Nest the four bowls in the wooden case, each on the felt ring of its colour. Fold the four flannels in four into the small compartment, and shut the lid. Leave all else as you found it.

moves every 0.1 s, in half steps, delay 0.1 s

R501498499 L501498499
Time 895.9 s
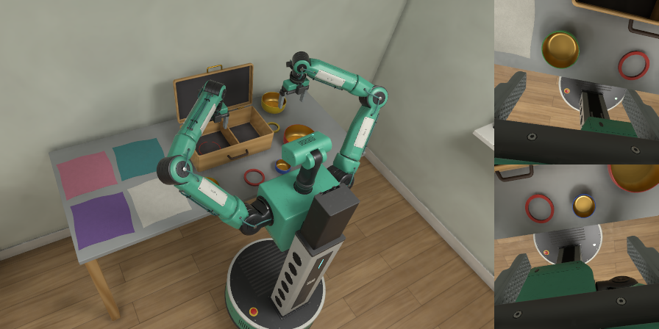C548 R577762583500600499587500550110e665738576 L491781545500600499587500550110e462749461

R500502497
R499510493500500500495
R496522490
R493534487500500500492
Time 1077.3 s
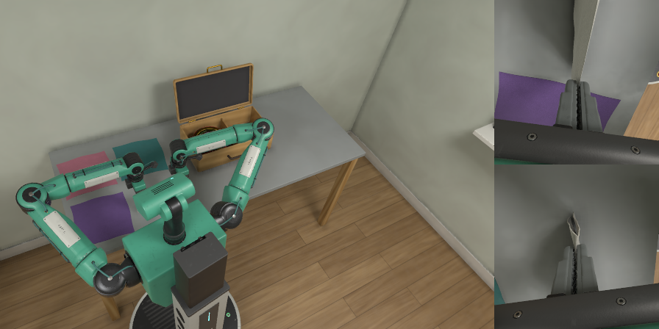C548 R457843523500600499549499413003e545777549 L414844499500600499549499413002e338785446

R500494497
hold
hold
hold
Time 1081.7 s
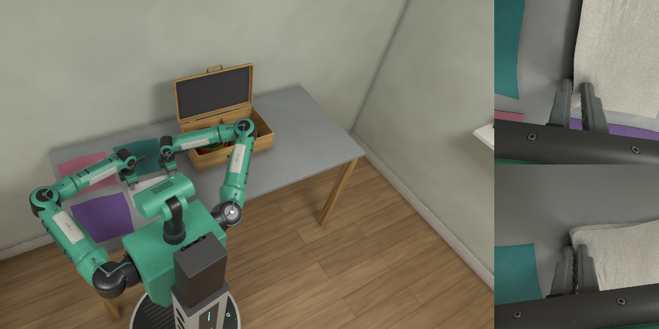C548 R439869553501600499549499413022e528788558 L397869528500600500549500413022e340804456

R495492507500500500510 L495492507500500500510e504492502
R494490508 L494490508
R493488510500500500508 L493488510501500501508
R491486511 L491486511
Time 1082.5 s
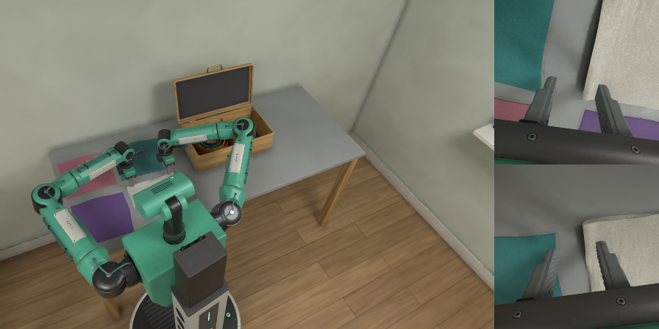C548 R436863558501600498549498413044e527786558 L394863533500600499549500413044e341801457

R499478499 L494476497
R499474499 L492470494
R499464499503498500500 L486460488
R499452496503496500500 L477452475
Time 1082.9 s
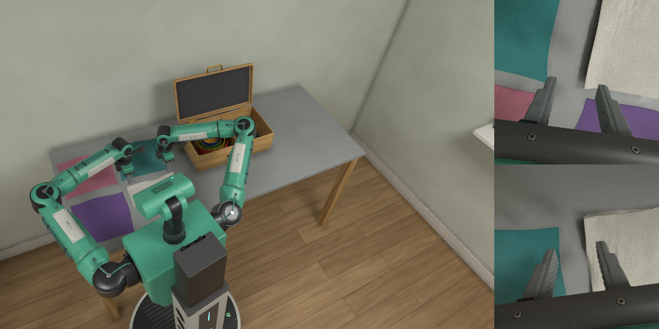C548 R436857558501600499549499413044e528784557 L392856532500600500549500413044e341797455

R498446491500492500500 L468450459
R496456484500484500500 L457464442501502499500e461484446
R494472481500476500503 L451482428e452488430
R492484480500470500500 L448490420500504500500
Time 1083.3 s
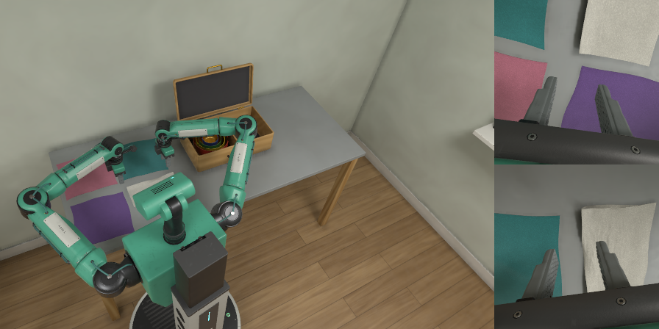C548 R435848556500600499559499419047e528781555 L384848521500600501549500413044e332793443

R492490480501468499500e486494499 L448492420
R494494478501470499500e486494499 L450492421
R493494477500470500500e487498501 L448492420499502499500
R494494478500470500500 L448494420499504499500
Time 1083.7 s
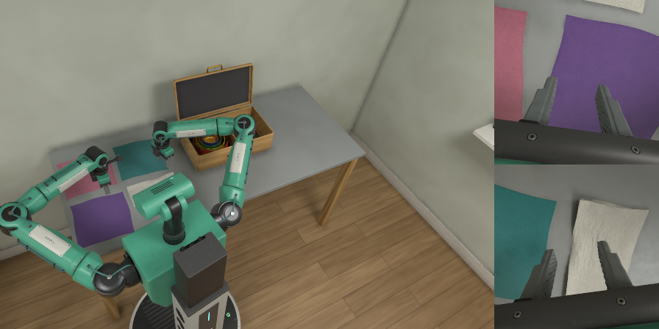C548 R434846551501600499576499436047e526780555 L372847503501600500547500412044e322794425

R494494478500470500500 L448494423
R494494478500470500500 L450492421499502501500e474506415
R494494478500470500503 L450492421499504501500e480506416
R492492480501470501500 L454494426e482512416
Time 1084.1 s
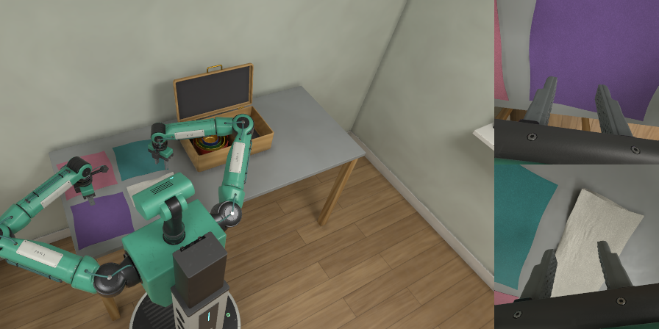C548 R432845547501600499589499455050e524780556 L361846486500600500544500410044e316796405

R492494480501470501500 L458494433e488514424
R494494478500470500500 L464494446500502500500e493512439
R494494478500470500500 L473496459e496510455
R495494480500470500500 L483498470
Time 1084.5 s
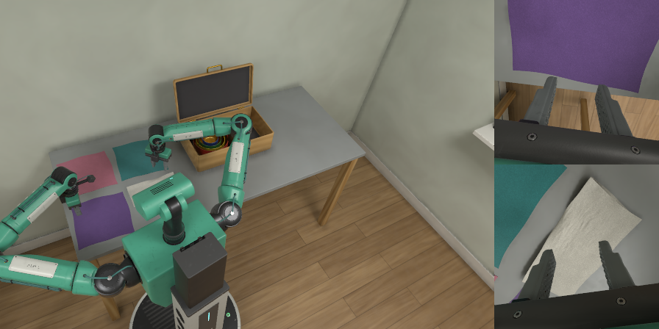C548 R430844543501600500597499474050e522780556 L354845475501600501543500410044e315798393

R495496480500470500503 L491498481499500501500
R492494480500470500500 L496496493
R494494481500470500500 L500498497
R495494480500470500500
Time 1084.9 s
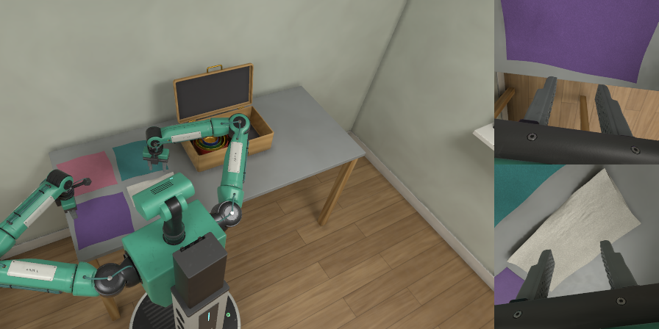C548 R428843539501600500600499497053e520780556 L351845472500600500543500410044e314799388

R494494478500470500500 L501498499
R494494478500470500500e486496499
R495494480500470500503e487494498
R495494480501470501500
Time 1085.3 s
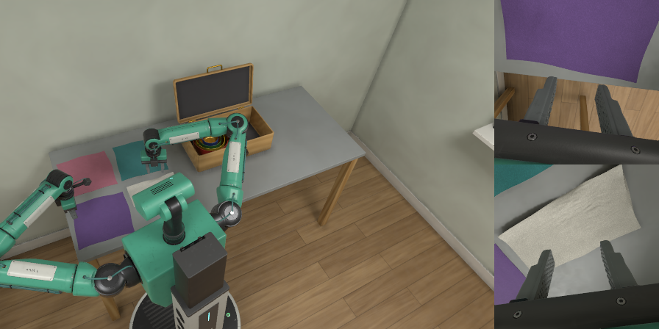C548 R427842534501600500597499523056e517780556 L351845472500600500543500410044e314799387

R495494480501470501500
R495494483500474500500
R496496484500478500500
R496496487500482500500
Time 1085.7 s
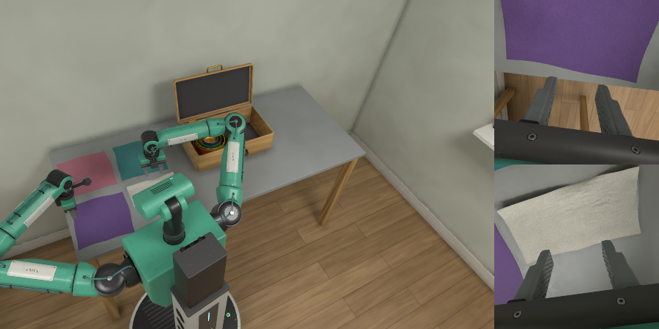C548 R425841530500600500591500542056e515780556 L351845472500600500543500410044e314799387

R498496489500486500500
R499496493500490500500
R500498494500492500500
hold
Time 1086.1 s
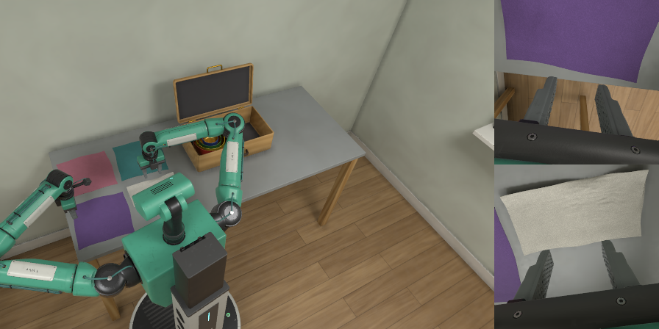C548 R425841529500600500587500550056e513780557 L351845472500600500543500410044e314799387

hold
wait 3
R504498502 L503498500
hold
hold
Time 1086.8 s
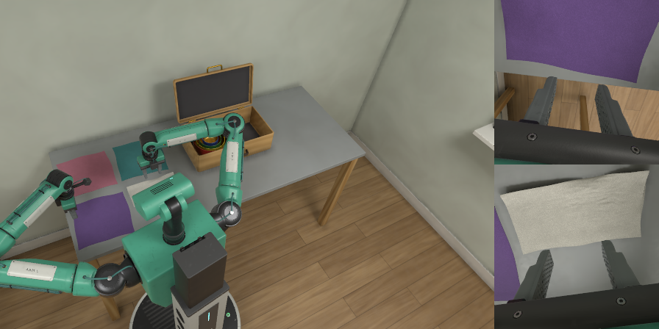C548 R425841529500600500586500550056e514780557 L352845472500600500543500410044e314799388

hold
R501502499
R501508499
R500514500
R501520501500500500497
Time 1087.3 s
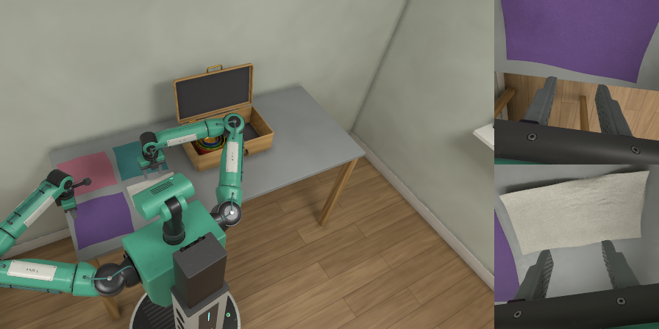C548 R425842529500600500586500550056e513781557 L352845472500600500543500410044e314799388

R500530503e496510504
R500538503e494514505
R500544503e494520508
R498550504499500501497e493524510 L503498500
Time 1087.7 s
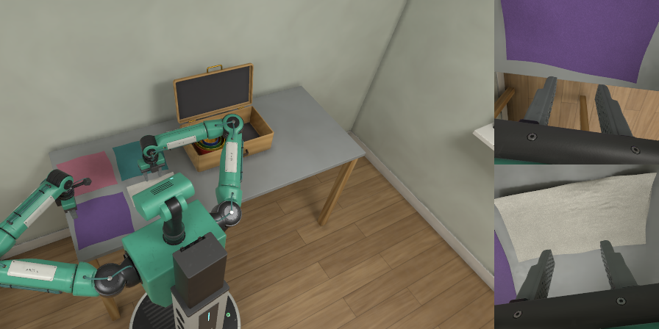C548 R424849530500600500586500550053e512784558 L352845472500600500543500410044e314799388

R500552503
R500550503
R500548500
R500540500
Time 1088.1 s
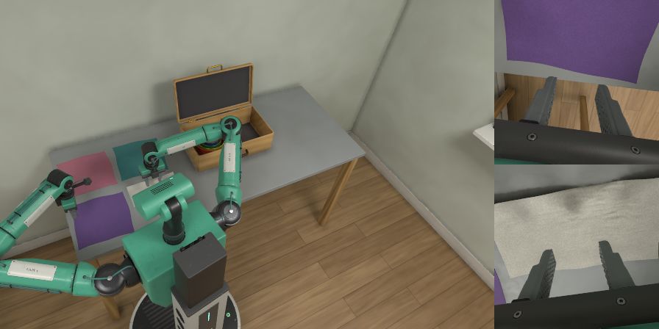C548 R424861531500600499586500550050e511790560 L352845472500600500543500410044e314799388

R501532499
R501524499501500501497
R501516499500500500497
R501508499
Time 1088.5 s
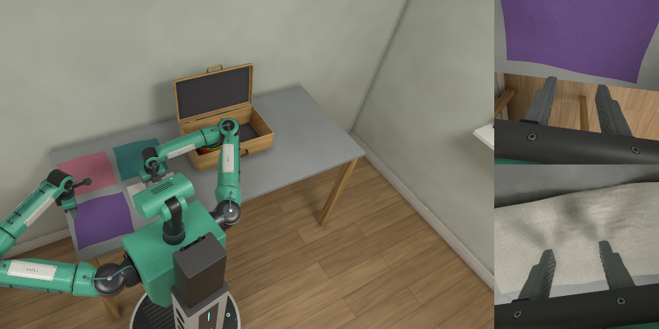C548 R424868531500600500586500550047e510793561 L352845472500600500543500410044e314799388

hold
R503500500
hold
hold
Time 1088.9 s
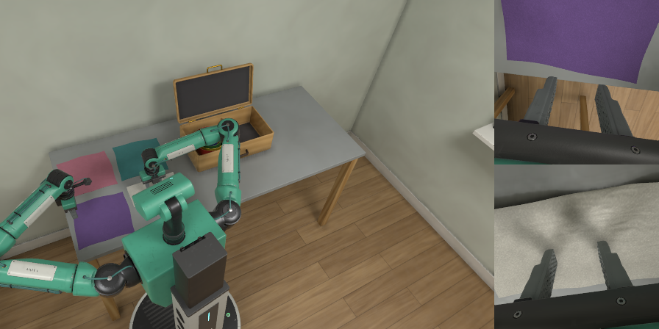C548 R424869531500600499586500550047e510793561 L352845472500600500543500410044e314799388

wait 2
R501500499
R501502499
R501504499
R501504499
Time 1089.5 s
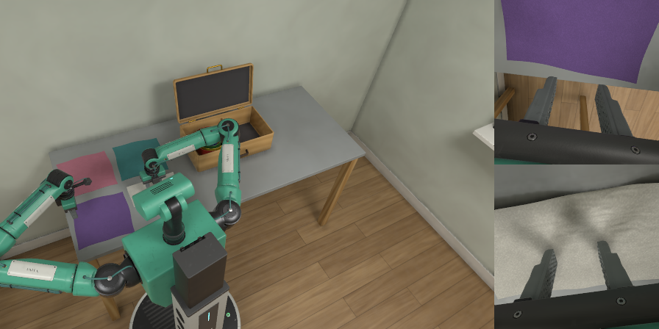C548 R424870531500600499586500550047e510793561 L352845472500600500543500410044e314799388

R501504499
R501504499
R501504499
R501504499
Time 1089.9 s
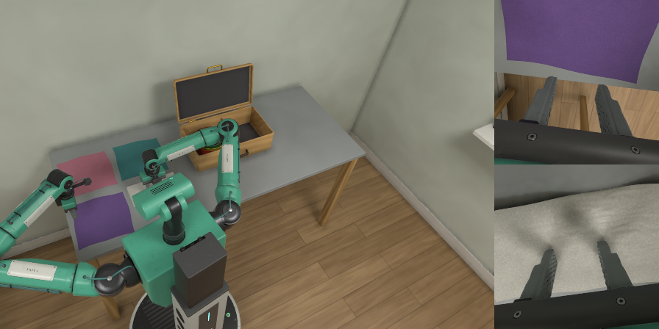C548 R424871531500600499586500550047e509794561 L352845472500600500543500410044e314799388

R501504499
R501506499
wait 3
R501504499500500500500
hold
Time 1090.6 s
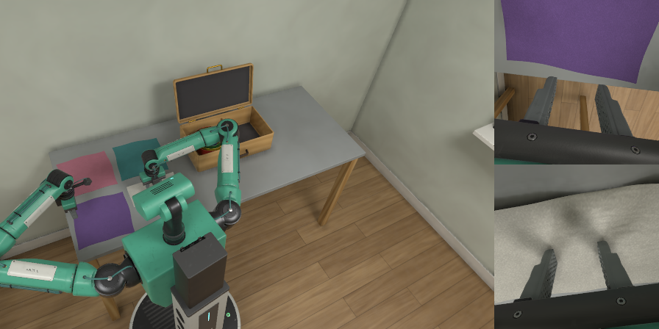C548 R424871531501600500586499550047e509794561 L352845472500600500543500410044e314799388

L501498499
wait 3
R503502500
hold
hold
R501502499500500500492
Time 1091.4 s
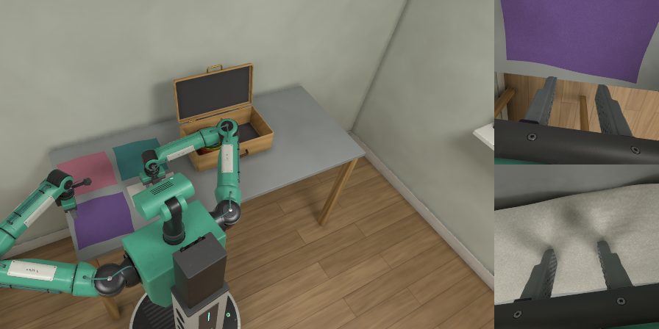C548 R424871531501600500586499550047e509794561 L352845472500600500543500410044e314799388

R501504499
hold
hold
R503504500500500500492
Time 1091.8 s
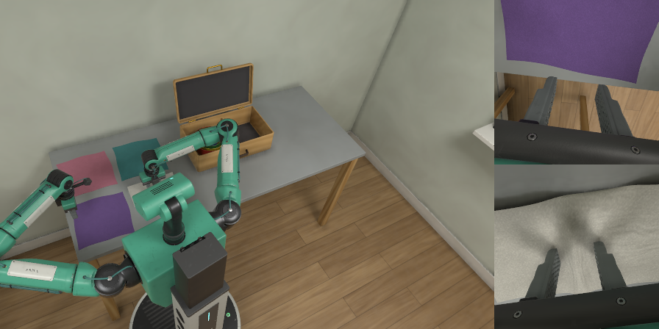C548 R424871531501600500586499551039e509794561 L352845472500600500543500410044e314799388

hold
R503504500500500500491
hold
R501504499500502500492
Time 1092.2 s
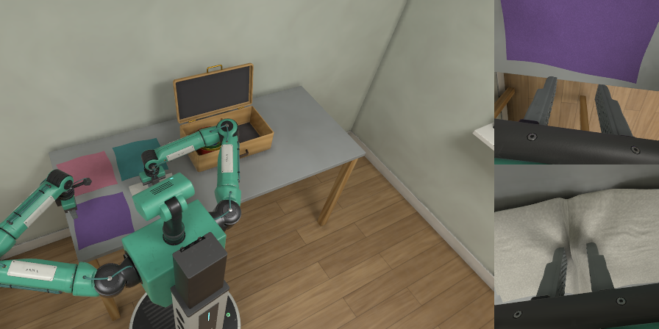C548 R424871531501600500586499551024e509794561 L352845472500600500543500410044e314799388

hold
R503504500500500500493
hold
R501504499500500500495
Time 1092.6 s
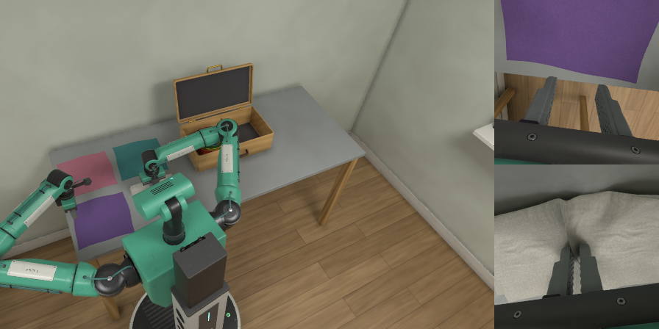C548 R424871531501600500586499550009e509794561 L352845472500600500543500410044e314799388

hold
hold
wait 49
R503506500500500500507
R503504500
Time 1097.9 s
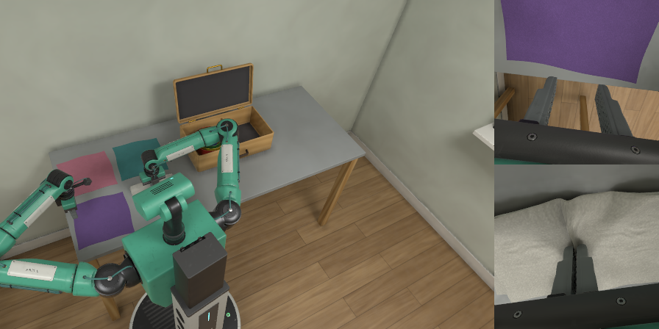C548 R424871531501600500586499550003e509794561 L352845472500600500543500410044e314799388

hold
hold
R503504500500500500508
hold
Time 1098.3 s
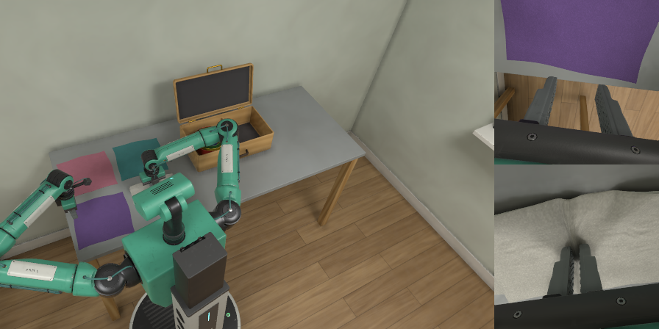C548 R424871531501600500586499550016e509794561 L352845472500600500543500410044e314799388

hold
hold
R501506499500500500508
hold
R503504500
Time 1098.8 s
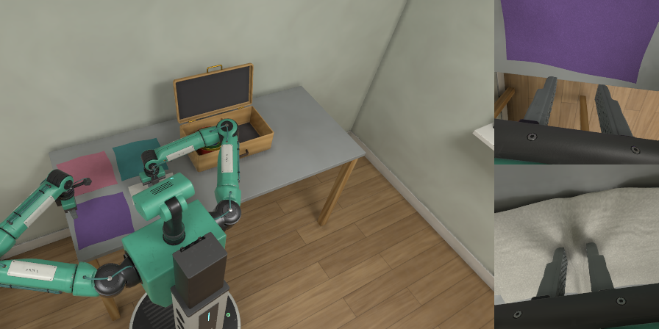C548 R424871531501600500586499550023e508794561 L352845472500600500543500410044e314799388

hold
R503504500500500500509
hold
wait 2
R503504500500500500508
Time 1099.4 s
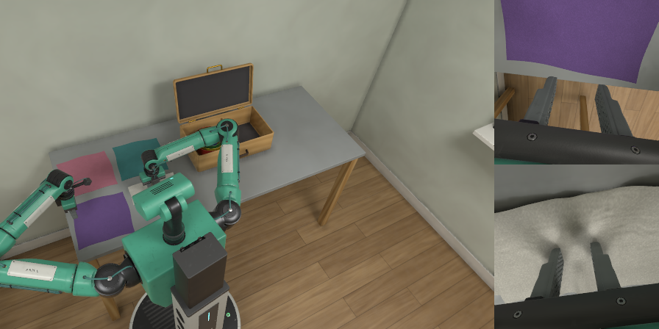C548 R424871531501600500586499551032e509794561 L352845472500600500543500410044e314799388

hold
hold
hold
R501504499500502500509
hold
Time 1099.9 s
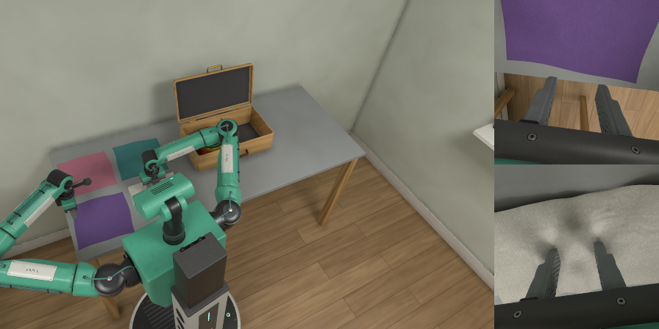C548 R424871531501600500586499550047e509794561 L352845472500600500543500410044e314799388

R503504500500500500500
hold
hold
hold
R501506499
R501508499
hold
hold
R503510500
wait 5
R501508499500500500496
hold
hold
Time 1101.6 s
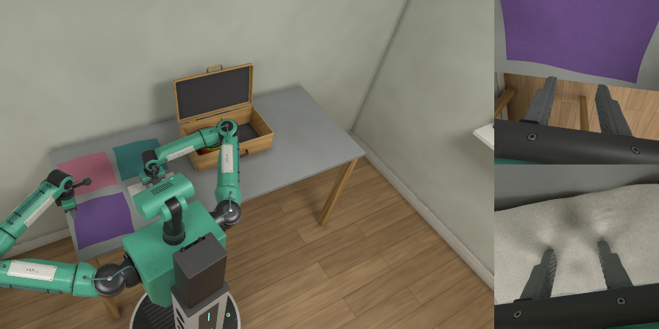C548 R424871531501600500586499550044e508794561 L352845472500600500543500410044e314799388

R503510500
R503510500500500500497
hold
R503508500
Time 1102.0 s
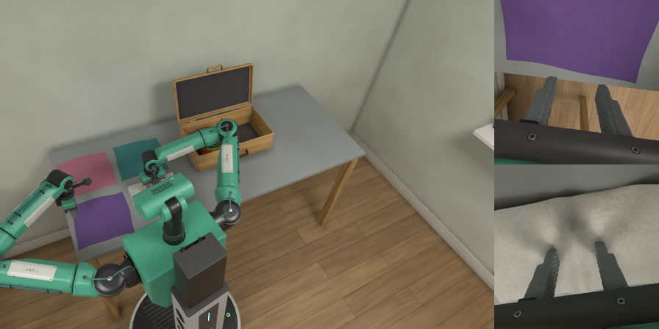C548 R424871531501600501586499550041e508794561 L352845472500600500543500410044e314799388

hold
R503510500500500500495
hold
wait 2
R503508500500500500497
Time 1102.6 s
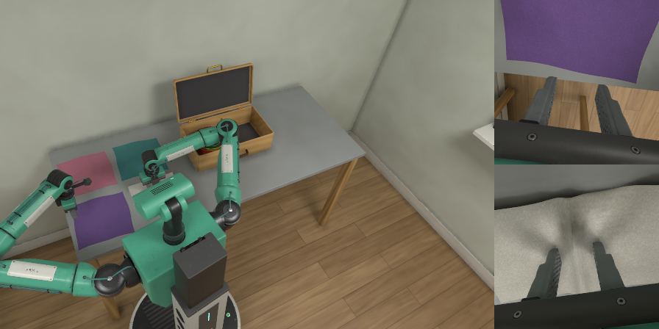C548 R424871531501600501586499551037e508794561 L352845472500600500543500410044e314799388

R503508500500500500497
hold
R504510499
R504510499500502500495
hold
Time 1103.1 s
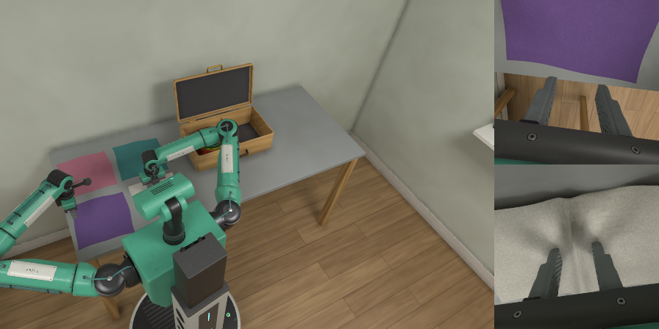C548 R424871531501600501586499550031e509794561 L352845472500600500543500410044e314799388

hold
R503508500
R503508500500500500496
R503510500
hold
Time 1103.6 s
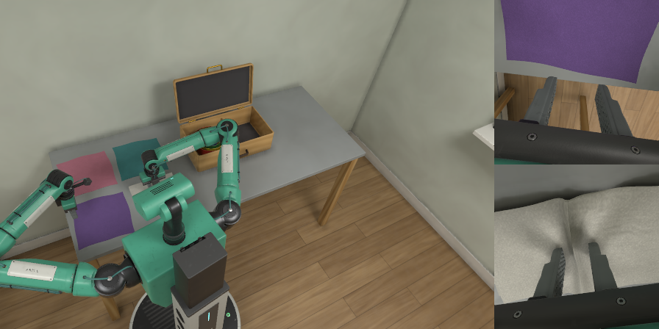C548 R424871531501600501587499550028e509794561 L352845472500600500543500410044e314799388

hold
R503508500500500500495
hold
R503510500
hold
R503510500499500499496
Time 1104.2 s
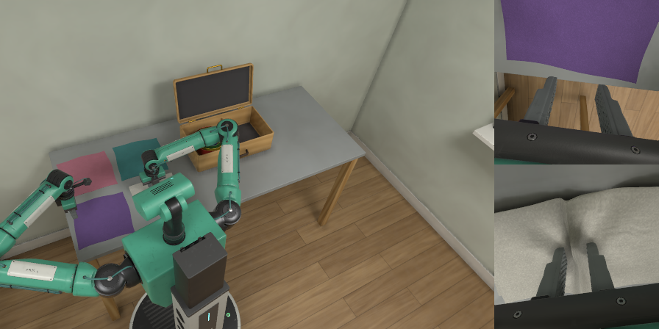C548 R424871531501600501587499550024e509794561 L352845472500600500543500410044e314799388

hold
R501508499500500500500
hold
hold
hold
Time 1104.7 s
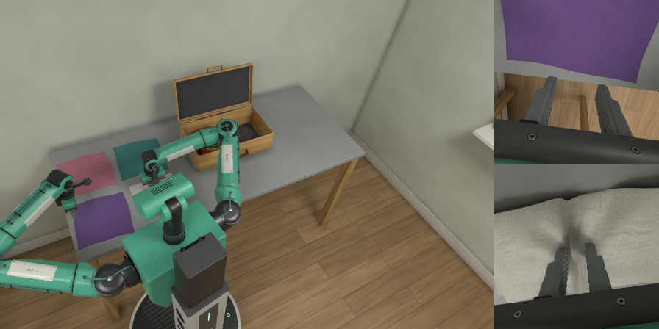C548 R424871531501600500586499550021e509794561 L352845472500600500543500410044e314799388

R503510500500500500496
hold
hold
hold
R503508500500500500495
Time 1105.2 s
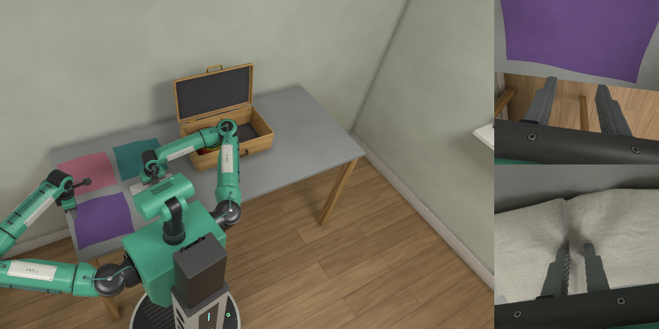C548 R424871531501600501586499550018e509794561 L352845472500600500543500410044e314799388

hold
hold
R503510500
R503510500500500500496
hold
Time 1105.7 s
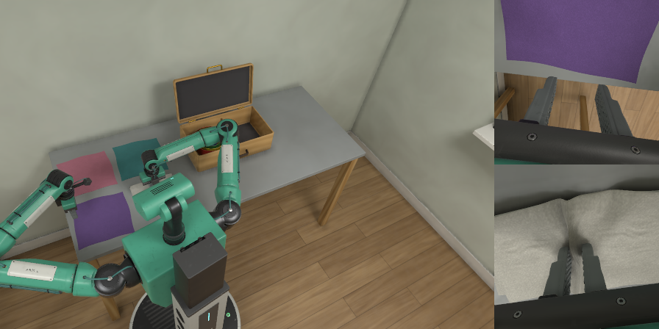C548 R424871531501600501586499550011e509794561 L352845472500600500543500410044e314799388

hold
hold
R503508500500500500497
hold
R501510499
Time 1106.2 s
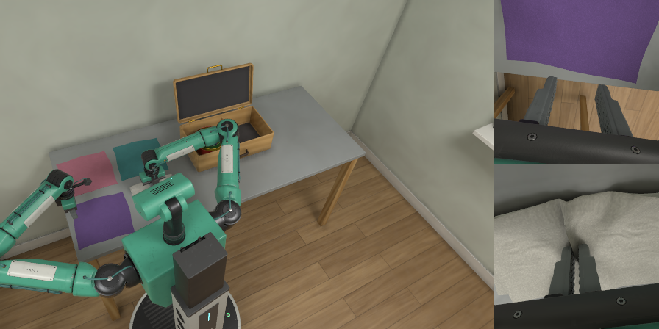C548 R424871531501600501586499550006e509794562 L352845472500600500543500410044e314799388

hold
hold
hold
R503508500
hold
hold
R501510499
hold
hold
hold
R503508500
hold
hold
R501510499
hold
hold
hold
R501508499
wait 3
R503510500
hold
hold
R501508499
hold
hold
R503510500
hold
hold
R501508499
hold
hold
R503510500
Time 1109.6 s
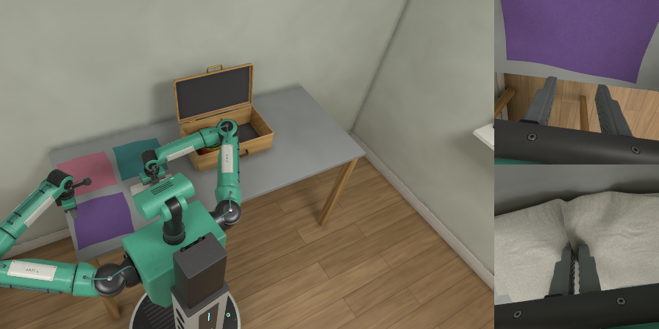C548 R424871531501600501586499550006e509794562 L352845472500600500543500410044e314799388

hold
hold
R501508499
hold
hold
R503510500
hold
hold
R501508499
hold
hold
R503510500
hold
hold
R501508499
hold
hold
R503510500
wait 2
R501502499
R501504499
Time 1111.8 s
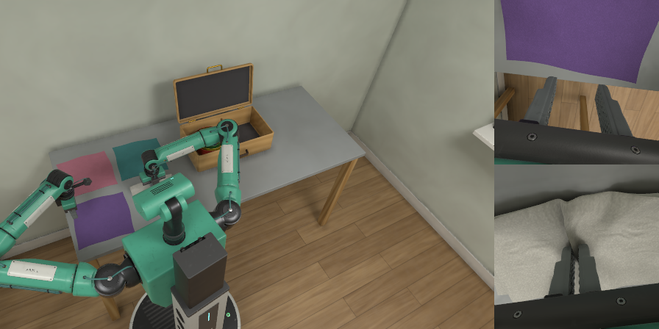C548 R424871531501600501586499550006e509795562 L352845472500600500543500410044e314799388

R503500500500500500495
R504492499
R501486499
R501480499
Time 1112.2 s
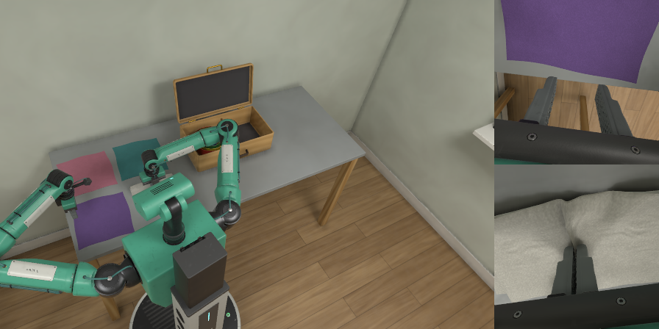C548 R424870531501600500586499551002e509794561 L352845472500600500543500410044e314799388

R503478500
R503478500
R501480499
R501484499
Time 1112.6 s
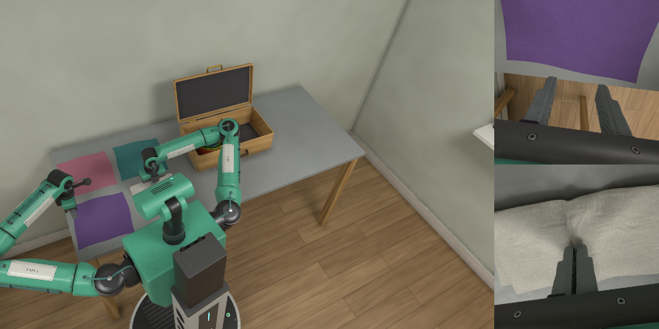C548 R424866531501600500586499550002e510793561 L352845472500600500543500410044e314799388

R501488499
R501492499
hold
hold
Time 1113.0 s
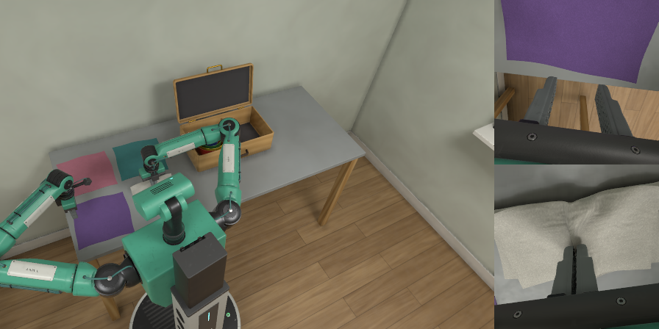C548 R424864531501600500586499550002e510792561 L352845472500600500543500410044e314799388

hold
R501502499
R501508499
R501514499
R503518500
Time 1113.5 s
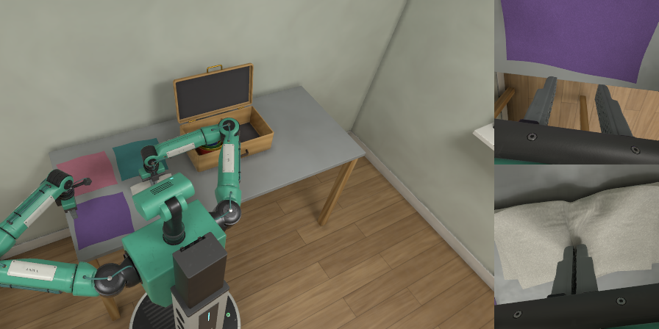C548 R424865531501600500586499550002e510793561 L352845472500600500543500410044e314799388

R503520500
R501520499
R501516499
R501510499e497498500
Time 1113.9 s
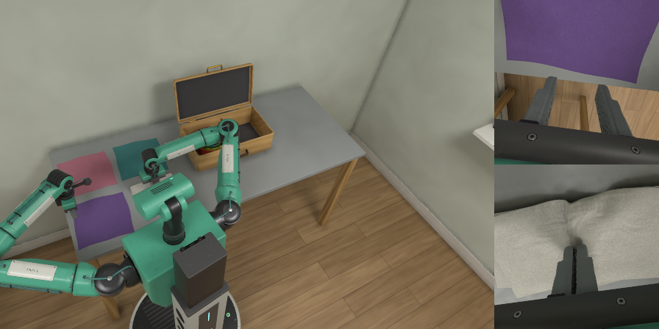C548 R424869531501600500586499550002e509794562 L352845472500600500543500410044e314799388

Re497498500
hold
hold
hold
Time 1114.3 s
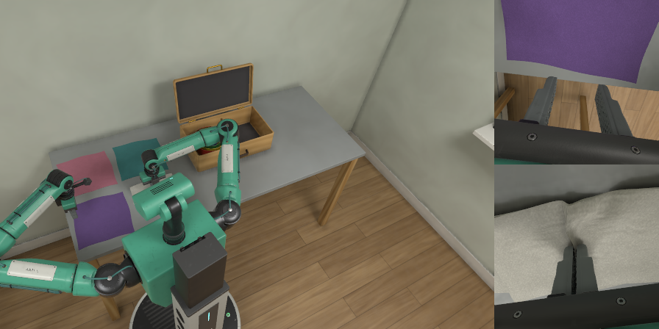C548 R424870531501600500586499550002e509794562 L352845472500600500543500410044e314799388

R500500500
R500502500
R501504499
hold
R503502500500500500510
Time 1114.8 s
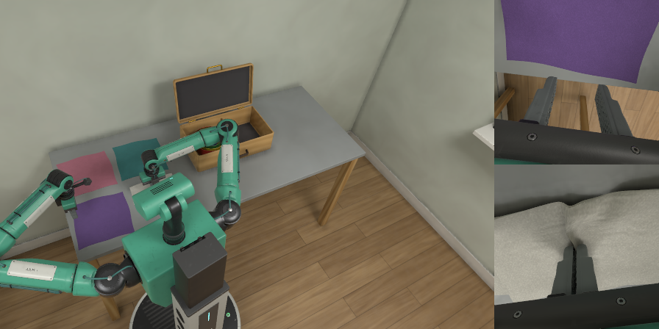C548 R424871531501600501586499550002e509795562 L352845472500600500543500410044e314799388

R503504500500500500508
R501502499
hold
R501502499500500500510
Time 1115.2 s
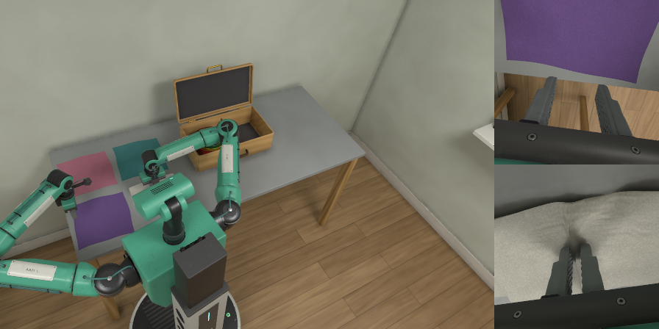C548 R424871531501600501586499550011e509795562 L352845472500600500543500410044e314799388

hold
hold
R503500500
R503498500500500500510
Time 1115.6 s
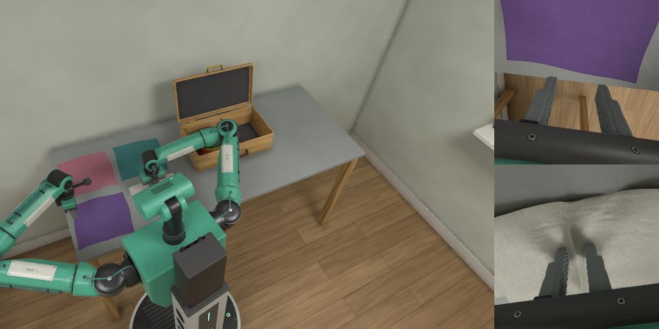C548 R424871531501600501586499550020e509795562 L352845472500600500543500410044e314799388

R501500499
R501502499
R501502499
R501504499500500500510
hold
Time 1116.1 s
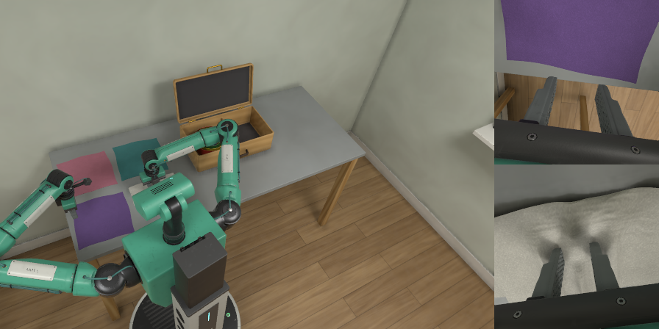C548 R424871531501600501586499550038e509795562 L352845472500600500543500410044e314799388

hold
hold
R501502499500500500509
hold
